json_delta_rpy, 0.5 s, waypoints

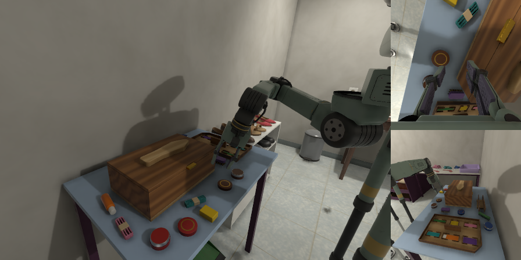R 552 173 108, 30 9 -95, 87 38 31, 47. Base. Camera 263 699 456, 58 -73 -36, -77 -63 3

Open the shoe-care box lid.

{"arm": {"position": {"x": 14.3, "y": 84.2, "z": 35.7}, "rotation": {"roll": 11.8, "pitch": -23.4, "yaw": -20.1}, "grip": 0.36}, "base": {"forward": 0.1, "left": 0.1, "turn_left": 0.0}}
